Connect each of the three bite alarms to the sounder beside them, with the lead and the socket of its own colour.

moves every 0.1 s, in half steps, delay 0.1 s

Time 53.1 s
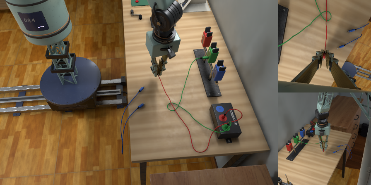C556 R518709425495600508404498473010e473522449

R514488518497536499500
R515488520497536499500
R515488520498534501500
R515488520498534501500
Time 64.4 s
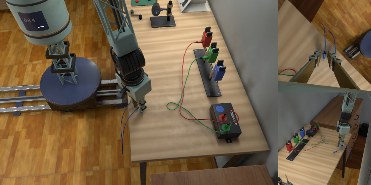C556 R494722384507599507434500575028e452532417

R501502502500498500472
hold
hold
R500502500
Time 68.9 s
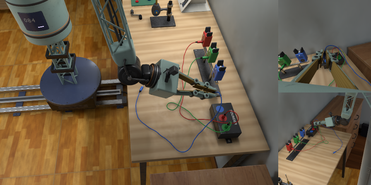C556 R566684375593537498487526404010e456545412

R536512493483476475500
R535512491480478474500
R532512493481480476500
R528510494483482477500
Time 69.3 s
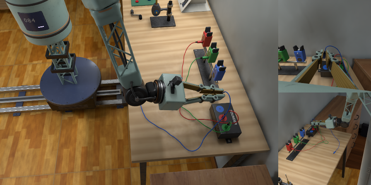C556 R574686374597522512509513401010e457563405

R520506496488488483500
R514506496491494489500
R507502497495498493500
R504502498
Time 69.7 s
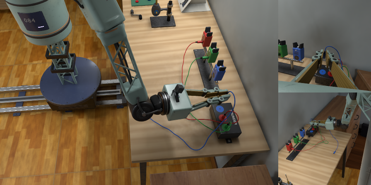C556 R579687374597512521521501402010e458576402

R500502500499500498500
R500500500
hold
hold
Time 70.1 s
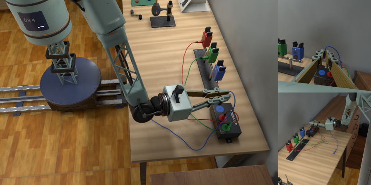C556 R579688374597510521521500402010e458578402

R499514498
R500530500
R500550500
R500562500
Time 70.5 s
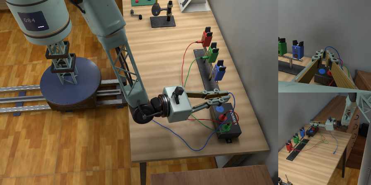C556 R579691374597511522522500402010e458581402

R499560498501502497500
R500548500
R500532500
R500522500
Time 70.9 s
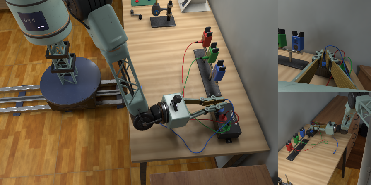C556 R579703373597509522522500402010e459593401

R498516501
R498516501
R500510500
hold
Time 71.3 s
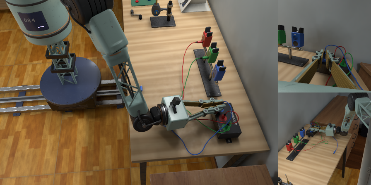C556 R579707373597509521521500402010e459597401

hold
hold
R500512500499500503500
R500518500
R500522500500500504500
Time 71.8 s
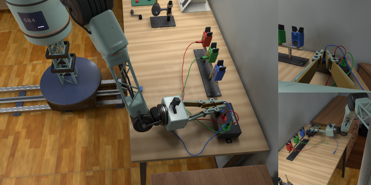C556 R579707373597509521521500402010e459597401

R500522500
R500522500
hold
hold
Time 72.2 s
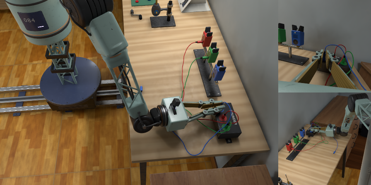C556 R579708373597509521522500402010e459599401

R501524502499500507500
R501526502
R498524501
hold
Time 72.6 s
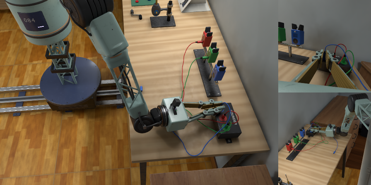C556 R579709373597510522522500402011e459599401

R498520501499502507500
hold
hold
R498510501501500502500
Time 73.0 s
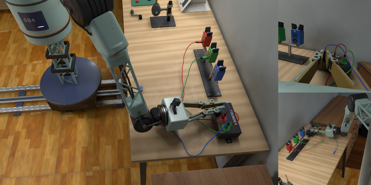C556 R579709374597510521521500402010e459599401

R500502500500500500500
R500500500500500500500
hold
hold
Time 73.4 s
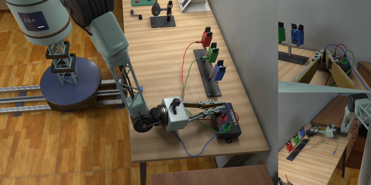C556 R579709374597510521521500402010e459599401

R500500500500500500511
hold
hold
hold
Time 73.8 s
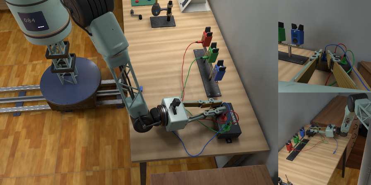C556 R579709374597510521521500402022e459599401

R500494500
R500484500
R503476501
R504474500
